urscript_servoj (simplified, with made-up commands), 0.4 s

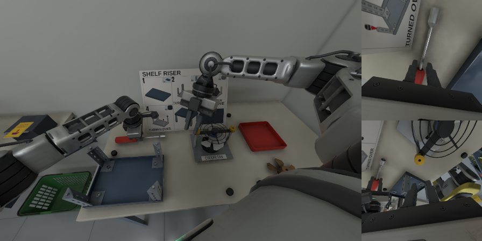R joints 85 63 -87 116 -69 81 108, 346 -190 174, -22 36 -91, -85 -53 0, 24. L joints 68 7 -84 70 60 -81 136, 510 -14 35, 17 -2 -98, -94 31 -17, 24. Torso joints 484. Base. Head -26 46. Camera 113 -35 499, 63 -30 -72, -44 -90 0
right: servoj([1.4872, 1.1080, -1.5203, 2.0203, -1.2044, 1.4182, 1.8900])
right: rq_move(199)
left: servoj([1.1867, 0.1146, -1.4603, 1.2220, 1.0409, -1.4052, 2.3732])
left: rq_move(199)
set_torso([0.484])
set_base([0.000, 0.000, 0.0000])
set_head([-0.4501, 0.7984])

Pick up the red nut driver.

left: servoj([1.1643, 0.0987, -1.4670, 1.1763, 1.0242, -1.3752, 2.3614])
set_base([0.000, 0.000, -0.0002])
set_head([-0.4525, 0.7959])
